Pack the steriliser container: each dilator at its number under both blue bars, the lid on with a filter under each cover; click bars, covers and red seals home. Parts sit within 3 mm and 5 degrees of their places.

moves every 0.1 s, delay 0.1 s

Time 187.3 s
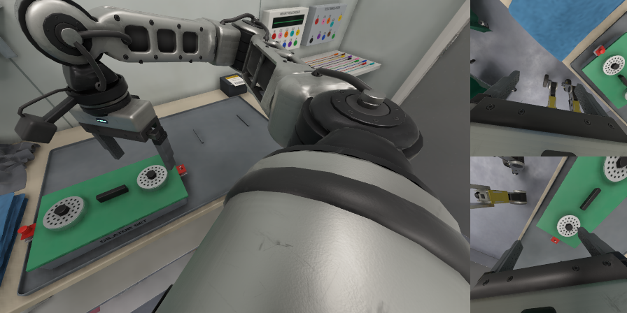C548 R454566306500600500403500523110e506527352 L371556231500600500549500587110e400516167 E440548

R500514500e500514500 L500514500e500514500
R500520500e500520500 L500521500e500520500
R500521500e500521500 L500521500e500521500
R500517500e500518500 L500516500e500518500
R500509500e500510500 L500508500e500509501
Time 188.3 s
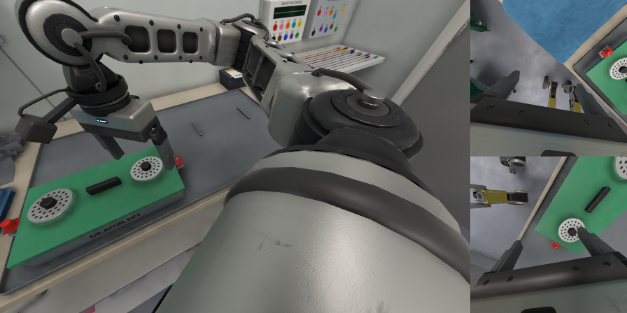C548 R454566306500600500403500523110e506527352 L371556231500600500549500587110e400516167 E440548

E515499
E542497
E572495
E590493
E586494
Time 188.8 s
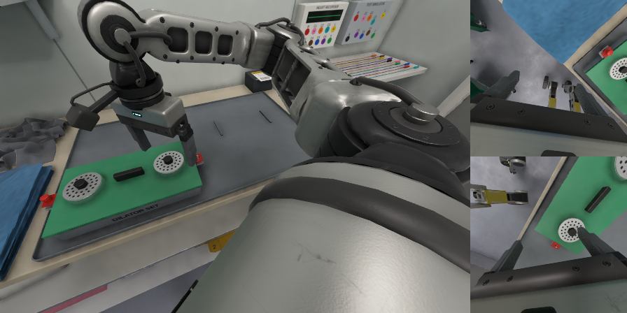C547 R469567313500600500409500541110e529528349 L374557255500600500565500576110e390517187 E451547

E561495
hold
hold
hold
hold
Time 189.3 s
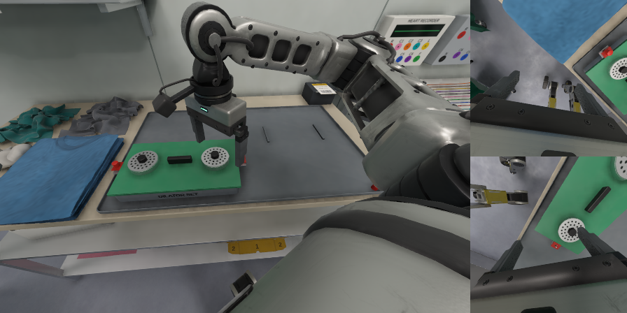C546 R491567318500600500422500563110e559528337 L384557287500600500582500557110e382517217 E466546

hold
hold
R505503500500503500460
R512507500500508500460
R524513500500515500460
R534518500500521500460
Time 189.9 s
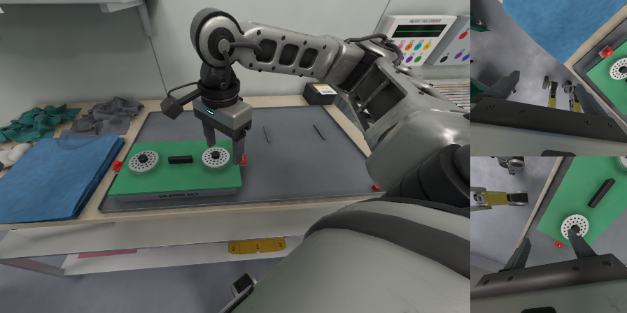C546 R495569318500600500428500569065e562529336 L385557288500600500582500557110e382517217 E466546

R544524500500527500500
R550527501500531500500
R554526504500534500500
R555523508500535500500
R554516516500535500500
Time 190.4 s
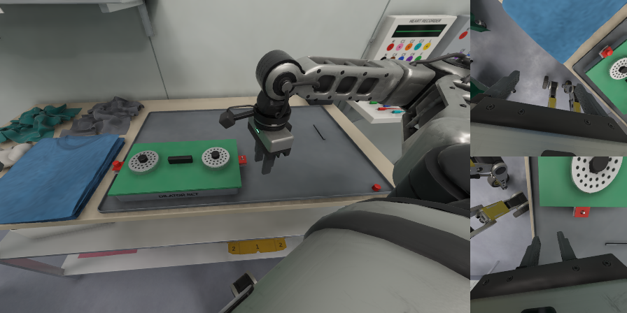C546 R520582320500600500475500597034e589533324 L385557288500600500582500557110e382517217 E466546

R554509524500535499500
R555504524500535499500
R557501518501535500500e530493450
R559499506501535500500
R560499496500535500500
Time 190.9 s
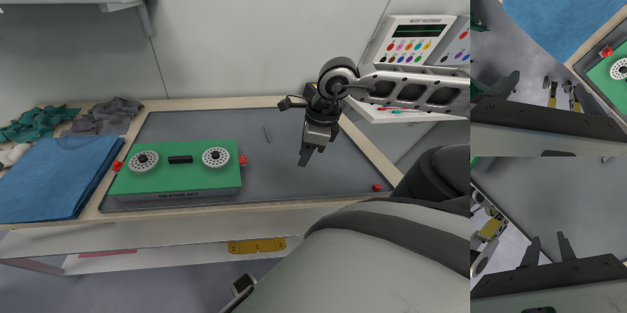C546 R547586329500600500533500594034e612529297 L385557288500600500582500557110e382517217 E466546

R560500490500534499500
R559500488500533499500
R560499487500533499500e505495444
R560499487500533500500e501498448
R559500487500533500500e498499455
